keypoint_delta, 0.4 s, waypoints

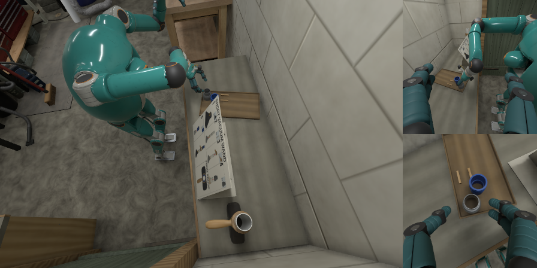R -62 825 732, 52 84 -17, -32 1 -95, 70, tips 0 -44 146, 12 42 147, -12 43 146. L -203 502 950, 25 32 -91, -97 11 -22, 126, tips 0 75 145, 12 -74 147, -12 -74 147. Base. Camera 1697, -8 89 44, 100 8 0

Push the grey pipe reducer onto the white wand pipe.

R512534493497501489505501512t500507500i500493500m500493500 B500500500
